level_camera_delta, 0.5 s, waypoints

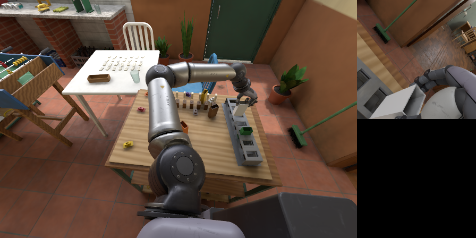R 315 466 456, -1 100 0, 100 1 -5, 39, tips 13 14 105, 20 66 105, 5 66 105, -8 35 47. Base. Head -85 52. Camera 1418, 0 79 61, 100 0 0

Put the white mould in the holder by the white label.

R520517514501495499485t501513498i499493499m500494499r500501499 B500500500
